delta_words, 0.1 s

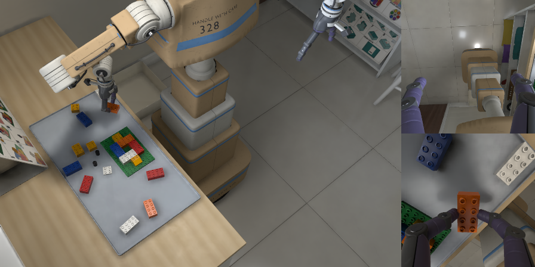R -280 1389 1018, 0 100 0, 26 0 96, 25, tips 0 -21 145, 0 20 146. L 428 973 974, 0 100 0, -78 0 -62, 126, tips 0 75 146, 0 -74 147. Base. Camera 1458, 5 84 54, 100 -6 0

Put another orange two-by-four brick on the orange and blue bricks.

R right 16 up 7 near 57 ccw 21 tipright 1 close 15t500530485i500458475 L near 1 tipaway 0 B500500500
